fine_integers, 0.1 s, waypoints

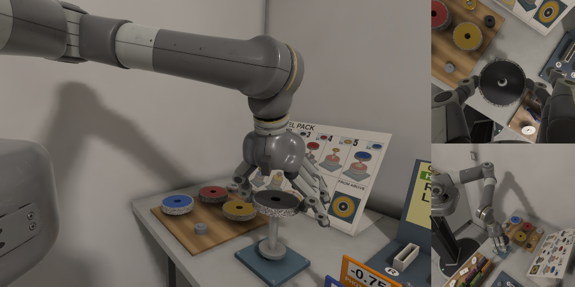R 512 -250 148, 38 -8 -92, -15 -99 3, 91, tips 0 -59 176, 30 94 176, 0 55 178, -30 95 176. Base. Camera 10 -256 374, 94 26 -21, 27 -96 1
51165,-24955,14762,30174,-2185,6072,9103,0,-5948,17599,3034,9437,17636,0,5485,17808,-3034,9473,17604,0,0,0

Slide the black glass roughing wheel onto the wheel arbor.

51115,-24910,14718,30181,-2113,6162,7594,0,-2795,17200,3034,9586,17608,0,986,16767,-3034,9431,17623,44,0,7
